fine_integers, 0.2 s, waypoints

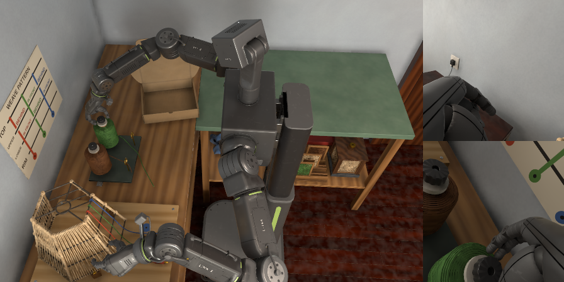R 649 -160 189, -20 -9 -98, 89 39 -22, 45, tips 13 11 104, 20 68 105, 6 68 105, -8 34 55, -18 33 50. L 413 488 426, 71 -41 -58, -53 -85 -5, 30, tips 12 -10 104, 12 -69 105, 6 -36 62, -9 -34 55, -18 -33 50. Base. Camera 105 819 1358, 5 -61 -79, -100 -7 0
64862,-15999,18898,-16431,-25223,2780,4451,1309,1088,10434,2028,6786,10543,582,6813,10530,-845,3373,5533,-1821,3273,4978,41318,48840,42632,25036,-7500,13171,3026,1228,-955,10420,1231,-6877,10527,562,-3606,6210,-866,-3433,5501,-1806,-3293,5009,0,0,0

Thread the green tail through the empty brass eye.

64895,-16023,18793,-8624,-29426,3063,3524,1309,1588,10434,2028,6286,10543,482,6313,10530,-851,3376,5549,-1785,3279,4906,41332,48859,42611,25041,-7492,13165,3030,1232,-935,10421,1233,-6896,10527,563,-3632,6158,-869,-3432,5498,-1757,-3296,4994,0,0,2
